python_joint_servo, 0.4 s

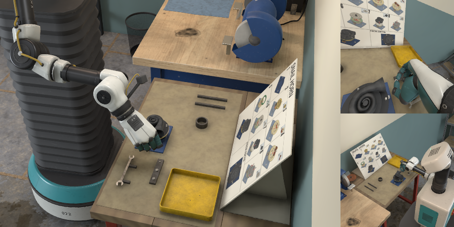R joints 9 38 78 28 -48 47, 506 -522 55, 25 25 -94, 72 -69 1, 0, tips 17 35 106, 19 54 107, 6 44 68, -10 41 60, -21 40 55. Torso joints 450. Base. Camera 726 -1465 1010, -14 75 -65, 98 18 0
arm.servo_j([0.160, 0.669, 1.354, 0.482, -0.838, 0.815])
arm.gripper.move(0.000)
arm.move_thumb(0.017, 0.035, 0.106)
arm.move_index(0.019, 0.054, 0.107)
arm.move_middle(0.006, 0.044, 0.068)
arm.move_ring(-0.010, 0.041, 0.060)
arm.move_little(-0.021, 0.040, 0.055)
torso.move(0.450)
base.move(0.000, 0.000, 0.000)

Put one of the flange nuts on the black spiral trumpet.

arm.servo_j([0.007, 0.705, 1.545, 0.528, -0.840, 0.830])
arm.move_thumb(0.018, 0.040, 0.104)
arm.move_index(0.020, 0.051, 0.106)
arm.move_middle(0.006, 0.044, 0.067)
arm.move_little(-0.021, 0.041, 0.054)
